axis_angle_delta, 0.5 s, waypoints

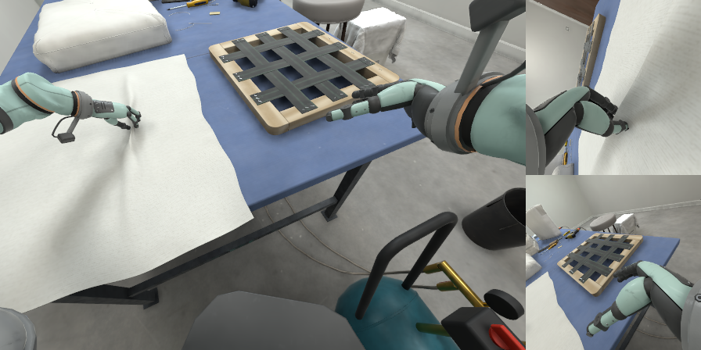R 455 -62 234, 32 82 -48, 83 -49 -28, 81, tips 13 -10 103, 18 89 104, 3 90 105. L 601 490 17, 37 18 -91, -50 86 -3, 9, tips 17 -27 106, 18 -47 106, 3 -49 105. Head 9 41. Camera 205 14 414, 55 11 -83, 15 -99 -4

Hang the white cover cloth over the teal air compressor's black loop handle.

right position: 0.0 0.0 0.0; rotation: 0.86 -0.49 0.11 0.1
left position: 0.0 0.0 0.4; gripper: 0.0; thumb: -0.4 -0.6 -0.1; index: -0.1 0.8 -0.1; middle: 0.0 1.0 0.0
